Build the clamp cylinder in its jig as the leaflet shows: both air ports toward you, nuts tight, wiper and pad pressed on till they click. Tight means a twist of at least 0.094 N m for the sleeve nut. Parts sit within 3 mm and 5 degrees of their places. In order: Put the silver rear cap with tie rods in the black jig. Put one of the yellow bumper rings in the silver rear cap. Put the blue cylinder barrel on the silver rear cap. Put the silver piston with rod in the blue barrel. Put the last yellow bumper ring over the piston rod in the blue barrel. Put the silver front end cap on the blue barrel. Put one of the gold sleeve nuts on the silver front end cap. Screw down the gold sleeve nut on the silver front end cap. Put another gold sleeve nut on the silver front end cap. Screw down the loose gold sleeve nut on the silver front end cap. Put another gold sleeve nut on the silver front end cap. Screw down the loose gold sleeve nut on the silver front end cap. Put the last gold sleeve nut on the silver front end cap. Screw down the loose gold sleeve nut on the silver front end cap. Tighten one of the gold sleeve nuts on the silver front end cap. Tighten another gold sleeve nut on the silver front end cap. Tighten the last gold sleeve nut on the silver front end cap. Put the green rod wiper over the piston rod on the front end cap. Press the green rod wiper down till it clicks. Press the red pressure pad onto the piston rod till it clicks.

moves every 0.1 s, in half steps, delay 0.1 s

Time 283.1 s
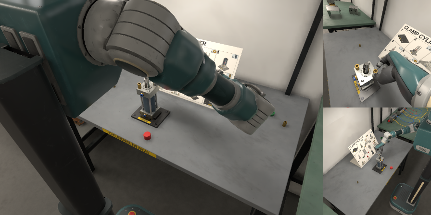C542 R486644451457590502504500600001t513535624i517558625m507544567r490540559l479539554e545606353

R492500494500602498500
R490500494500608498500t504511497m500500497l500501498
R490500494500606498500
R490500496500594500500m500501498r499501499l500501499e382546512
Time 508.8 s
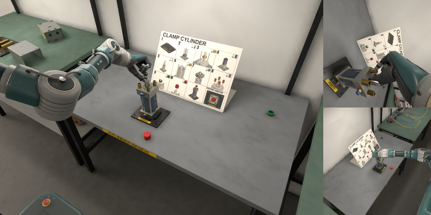C542 R475644457548586486529499596003t515534624i516560627m507543574r490541566l479539559e430587360

R500498502500560500500t500502499i501494498
R500498506500576498500t501505498i502489497m500500499r500500499l500500499
R502498506500584498500t502509497i503484496m500500497r500500497l500500497
R502496504500588500500t501510497
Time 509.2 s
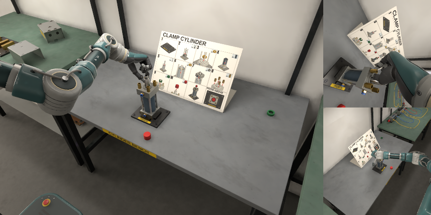C542 R475644457535587465571499570001t515534624i516558626m507544573r490541564l479539558e424594375

R502496502500590500500t502511497m500500497r500500497l501500497
R502498500498584500500m500500497r500500497
R502498500498574500500t502512496i501488495m500500497l500501498
R498498498498548500500m500500497r500500497l500500498
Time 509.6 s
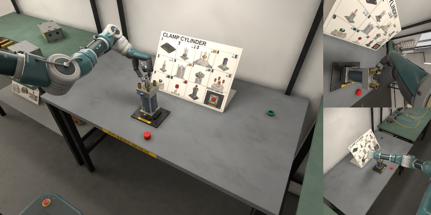C542 R475645457509587452598501520001t515534624i517557626m507544569r491540561l479540555e416592397

hold
R496496498m500500497r499501497l500501498
hold
Rt501510497m500500497l500501498
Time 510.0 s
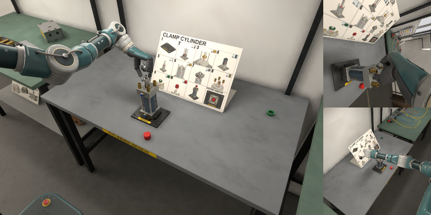C542 R475645457505587451599501511001t516535624i516558626m507544565r490541558l479541552e415590401

R496498498500492500500t500505498i501493498m500500499l500499500
R494498498500480500500t500501500i500500501m500500502r501499501l500499501e512504472
R494498498500456498500t500499500i500501500m500500502
R492498496500430498500t500499500i500501499
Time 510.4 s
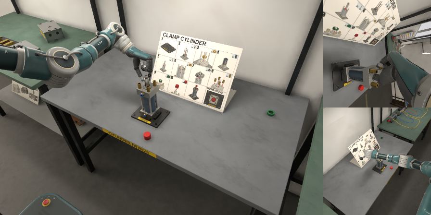C542 R475644457512587452597500525003t516533624i516559627m507544566r491540558l478540553e417592395

R490498494500408500500t500498500i500502499
R490498492500392500500t500498500i500503500
R490500492500386500500t500497500i500503500e544474369
R492500492500390500500t500499500e542456385
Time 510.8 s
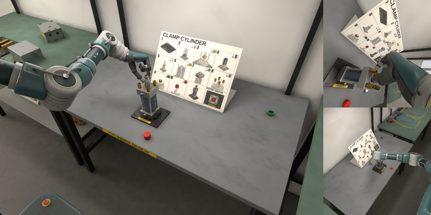C542 R475644457542586471558500582007t516531624i516562626m507544566r491540558l478540553e425592369

R494498494502418500500e531456421
R496496498504456500500i499502500m500500502r500500502l501500502
R496498502502486502500i499501500r499500503
R498498502m500500502
